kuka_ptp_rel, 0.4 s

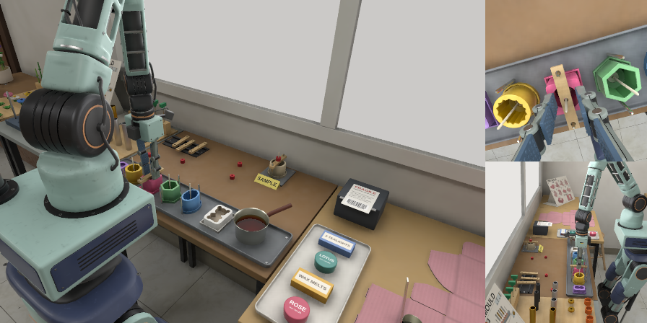R joints -20 34 14 130 -26 19 56, 332 190 73, 0 -1 -100, 0 -100 1, 30. Torso joints 421. Base. Camera -229 -519 634, 72 47 -52, 56 -83 3

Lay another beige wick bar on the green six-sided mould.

PTP_REL {A1 3.29, A2 -3.97, A3 3.47, A4 -0.14, A5 2.54, A6 4.42, A7 -2.77}
GRIP(30.1)
